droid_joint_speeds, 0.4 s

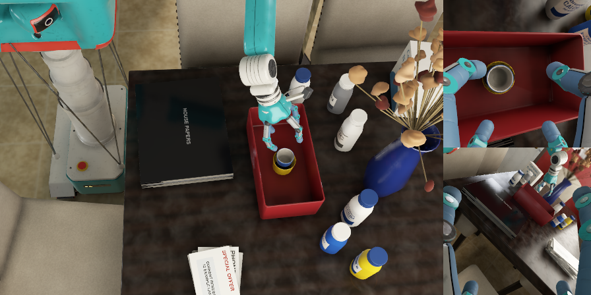R joints 61 56 -47 89 -31 69 -159, 455 -117 312, -28 93 -24, 96 26 -9, 126, tips 0 -73 123, 72 0 123, 0 72 123, -72 0 123. L joints 53 105 -68 98 -105 57 66, 432 660 184, 33 38 -87, 59 63 50, 76, tips 0 45 123, 47 0 124, 0 -45 123, -47 0 124. Torso joints 418. Camera 970 441 1219, -44 5 -90, 6 100 2

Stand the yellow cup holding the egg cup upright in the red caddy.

done
